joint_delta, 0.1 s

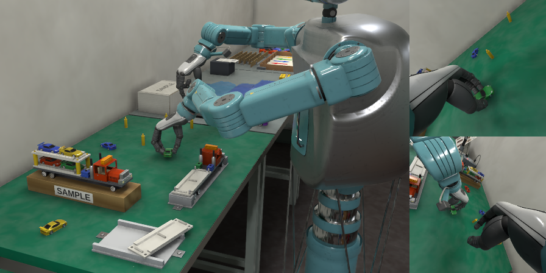R joints 77 70 -64 125 72 -64 25, 471 -248 169, 0 1 -100, 87 50 0, 12, tips 15 28 125, 15 66 126, 6 43 74. L joints 75 -5 -87 74 28 -80 79, 532 -106 24, 0 0 -100, -100 6 0, 22, tips 15 -29 124, 24 -66 125, 7 -66 125. Torso joints 264. Base. Camera 407 1248 589, 1 -93 -36, -100 -1 1

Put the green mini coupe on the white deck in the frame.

R500499500500499500501501t500501500i500501500m500499499 L532554519590534463487485t501488496i499505499m500505498 B500500500
